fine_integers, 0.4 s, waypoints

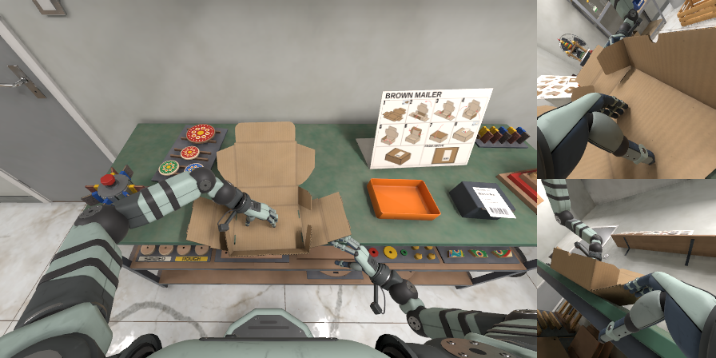R 345 -215 809, 41 79 -46, 48 24 84, 75, tips 12 -6 105, 18 81 107, 3 84 105, -10 85 102. L 441 26 814, 0 -3 -100, 1 100 -3, 78, tips 13 7 104, 18 -84 105, 3 -84 105, -11 -85 102. Base. Head 0 52. Camera 123 -2 1470, 62 0 -79, 0 -100 0
34502,-21460,80895,10254,24055,15839,7543,1223,-554,10467,1781,8076,10675,308,8422,10542,-1043,8547,10214,44083,2551,81356,91,31387,-427,7812,1252,653,10412,1809,-8413,10503,296,-8425,10520,-1098,-8519,10232,0,0,0,10,9090

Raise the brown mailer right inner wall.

34714,-19273,83477,13194,22888,19526,7828,1220,-557,10467,1816,8634,10440,302,8467,10535,-1019,8523,10182,43839,2965,79806,-12,31543,-286,6289,1496,-650,10623,1805,-8415,10501,136,-7672,10634,-1029,-8503,10203,2,-3,-1,18,9071
